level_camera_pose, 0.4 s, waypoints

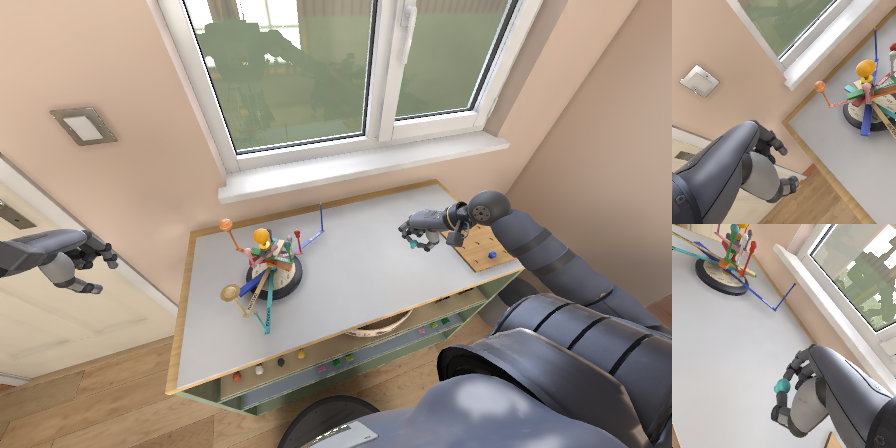R 222 499 404, -1 100 2, -75 -2 67, 8, tips 18 31 107, 18 62 108, 7 45 63, -10 43 55, -22 41 51. L -423 355 216, 0 100 2, 11 2 -99, 20, tips 15 -22 125, 15 -72 126, 6 -43 74, -10 -40 66, -21 -39 60. Base. Head -26 46. Camera 625, 0 72 70, 100 0 0
R555625351499600502425498567008t500500500i500500500m500500500r500500500l500500500 L394589304500600502511502401020t500500500i500500500m500500500r500500500l500500500 B500500500 E500500

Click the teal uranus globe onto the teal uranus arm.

R523618334498600501406498534000t500506497i501491496 Lt500501500 E499500
